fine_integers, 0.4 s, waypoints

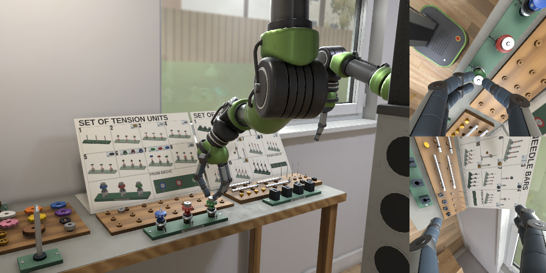R 456 -266 256, 69 -8 -72, 72 4 69, 126, tips 0 -75 146, 12 74 147, -12 74 147. L 386 159 83, -2 -1 -100, 84 54 -2, 13, tips 0 16 146, 12 -14 146, -12 -14 146. Base. Camera -420 669 423, 84 -50 -19, -51 -86 2
45624,-26635,25622,17420,17468,6146,12610,0,-7489,14557,1152,7370,14671,-1151,7371,14671,38619,15874,8251,-15052,-27455,197,1261,0,1588,14557,1152,-1387,14631,-1152,-1380,14629,0,0,0

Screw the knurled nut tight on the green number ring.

45658,-26641,25600,17422,17467,6154,12610,0,-7483,14560,1151,7360,14675,-1152,7360,14675,38876,15865,8306,37,-31347,56,1219,0,1488,14557,1151,-1407,14614,-1152,-1355,14605,-15,0,2
